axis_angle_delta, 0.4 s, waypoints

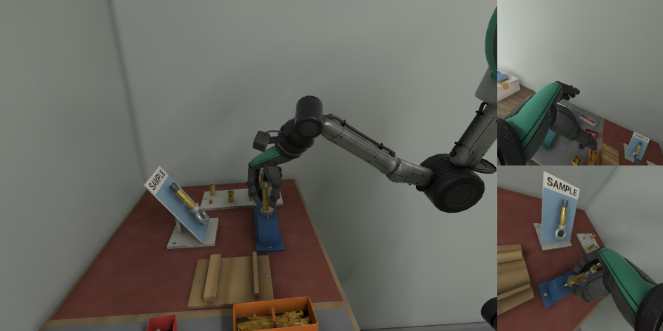R 471 -358 104, 2 -2 -100, 60 -80 3, 24, tips 15 27 124, 24 66 126, 6 66 126, -10 41 62, -22 40 57. L 393 118 569, 49 -63 -60, -82 -56 -8, 96, tips 15 12 123, 21 -106 124, 4 -106 125, -13 -107 122, -28 -104 102. Base. Camera 532 255 398, -4 -94 -33, -100 7 -7

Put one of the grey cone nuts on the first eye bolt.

right position: 0.0 0.0 0.2; rotation: 0.33 0.94 -0.09 0.5; thumb: 0.0 -0.1 0.0; index: 0.0 0.0 0.0; middle: 0.0 0.0 0.0; ring: 0.0 -0.1 0.3; little: 0.0 -0.1 0.3
left position: 0.0 0.0 -0.1; rotation: -0.53 -0.77 0.36 0.1
base: 0.0 0.0 0.1
